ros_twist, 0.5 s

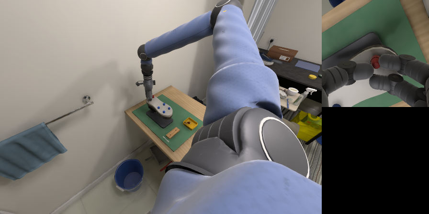R 687 -616 173, 0 0 -100, 76 -65 0, 0, tips 0 -14 159, 15 14 162, -15 2 156. Base. Head -50 44. Camera 109 -71 848, 46 -55 -70, -76 -65 0

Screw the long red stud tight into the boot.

twist: {linear: {x: 0.000, y: -0.001, z: -0.001}, angular: {x: 0.00, y: 0.00, z: 0.00}}
gripper: {position: 0.013}
thumb: {thumb_x: 0.000, thumb_y: -0.021, thumb_z: 0.005}
index: {index_x: 0.000, index_y: 0.021, index_z: 0.005}
middle: {middle_x: 0.000, middle_y: 0.022, middle_z: 0.003}
cmd_vel: {linear: {x: 0.000, y: 0.000}, angular: {z: 0.000}}
head: {pan: 0.00, tilt: 0.00}
